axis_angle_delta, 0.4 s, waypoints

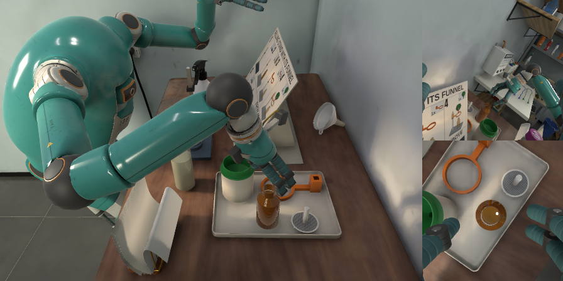R 591 -386 164, 30 25 -92, 65 -76 0, 68, tips 0 -43 146, 12 42 147, -12 42 147. L 518 64 413, 51 -86 4, -78 -44 45, 126, tips 0 75 145, 12 -74 147, -12 -74 147. Camera 557 -866 613, -13 79 -60, 99 11 -7

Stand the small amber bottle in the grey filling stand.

right position: 0.2 0.6 -4.7; rotation: 0.82 0.56 -0.08 0.4; gripper: 6.4; thumb: 0.0 0.4 0.0; index: 0.0 -0.4 0.0; middle: 0.0 -0.4 0.0
left position: 0.0 0.0 0.0
